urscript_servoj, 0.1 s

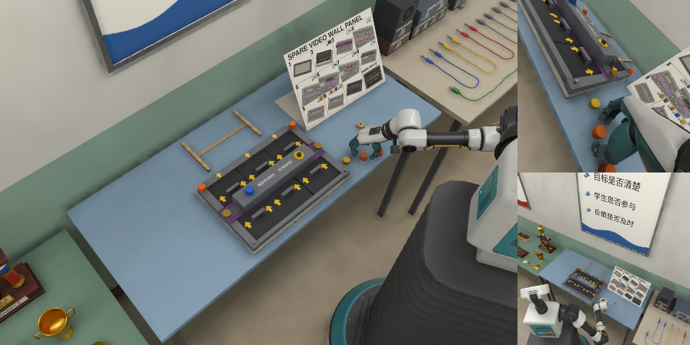R joints -24 38 109 25 -45 16, 342 -386 23, 0 1 -100, 100 0 0, 40, tips 15 19 124, 24 74 125, 6 74 125, -10 41 66, -22 39 59. Torso joints 437. Base. Camera 357 678 1367, 19 -53 -82, -95 -33 -1
servoj([-0.4204, 0.6598, 1.9073, 0.4312, -0.7925, 0.2867])
rq_move(148)
set_thumb([0.015, 0.019, 0.124])
set_index([0.024, 0.074, 0.125])
set_middle([0.006, 0.074, 0.125])
set_ring([-0.010, 0.041, 0.066])
set_little([-0.022, 0.039, 0.059])
set_torso([0.437])
set_base([0.000, 0.000, 0.0000])

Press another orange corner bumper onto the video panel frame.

servoj([-0.4180, 0.6536, 1.9043, 0.4268, -0.7911, 0.2824])
rq_move(147)
set_thumb([0.016, 0.019, 0.124])
set_ring([-0.010, 0.041, 0.065])
set_little([-0.021, 0.039, 0.059])
set_base([0.000, 0.000, -0.0001])
